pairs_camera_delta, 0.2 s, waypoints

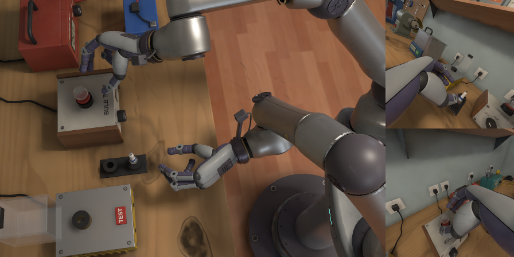R -210 -112 877, -54 63 56, -65 -73 19, 52, tips 16 17 137, 26 86 138, 6 85 138, -11 31 88. L -54 75 930, -90 -12 42, 34 -80 50, 32, tips 17 -27 137, 25 -76 138, 6 -76 138, -11 -30 89. Camera 988, -1 -39 -92

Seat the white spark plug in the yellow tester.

R: position x=+19 y=+4 z=-26 rotation rx=+0.9 ry=-6.0 rz=-7.8 grip=-1 thumb thumb_x=+0 thumb_y=+0 thumb_z=+0 index index_x=+0 index_y=+0 index_z=+0 middle middle_x=+0 middle_y=+0 middle_z=+0 ring ring_x=+0 ring_y=+0 ring_z=+0 | L: position x=-16 y=+0 z=+20 rotation rx=+3.0 ry=-4.9 rz=-5.0 grip=-1 thumb thumb_x=+0 thumb_y=+0 thumb_z=+0 index index_x=+0 index_y=+0 index_z=+0 middle middle_x=+0 middle_y=+0 middle_z=+0 ring ring_x=+0 ring_y=+0 ring_z=+0
